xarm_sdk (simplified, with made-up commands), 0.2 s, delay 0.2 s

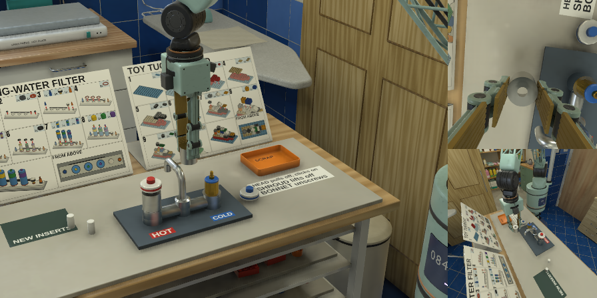R 498 -570 135, -1 2 -100, 1 100 2, 43. Camera 1171 809 886, -44 -78 -44, -87 49 1
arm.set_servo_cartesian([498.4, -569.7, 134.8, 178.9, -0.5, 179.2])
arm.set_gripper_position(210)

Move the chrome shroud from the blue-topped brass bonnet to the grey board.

arm.set_servo_cartesian([497.1, -582.6, 65.6, 180.0, -0.2, 179.3])
arm.set_gripper_position(163)
